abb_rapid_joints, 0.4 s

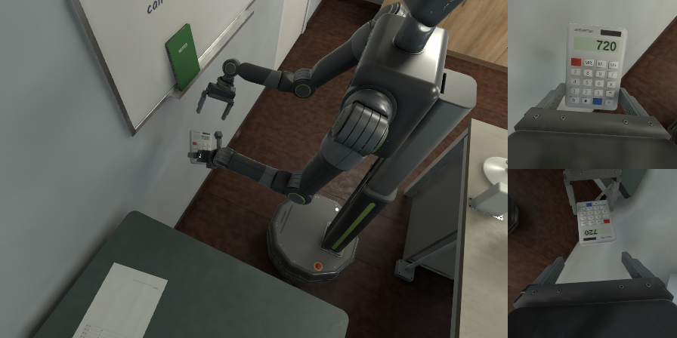R joints 37 -7 60 30 -78 56, 627 9 179, 17 57 -80, 66 54 53, 110. L joints 9 -1 79 18 -43 -65, 591 165 86, 68 -25 -69, -67 -58 -46, 99. Torso joints 856. Camera 153 753 1113, 18 -51 -84, -91 -41 6
T_ROB_R: MoveAbsJ [37.0,-6.8,60.3,29.5,-78.0,55.8], vmax, fine, tool0;
T_ROB_R: g_MoveTo 110.0;
T_ROB_L: MoveAbsJ [9.2,-0.8,78.6,18.0,-43.5,-65.1], vmax, fine, tool0;
T_ROB_L: g_MoveTo 99.4;
Set_torso [856.0];

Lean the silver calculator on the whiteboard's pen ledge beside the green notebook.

T_ROB_R: MoveAbsJ [37.0,-6.8,60.4,29.5,-78.0,55.9], vmax, fine, tool0;
T_ROB_L: MoveAbsJ [9.4,-5.7,78.6,14.3,-40.0,-69.3], vmax, fine, tool0;
T_ROB_L: g_MoveTo 89.6;
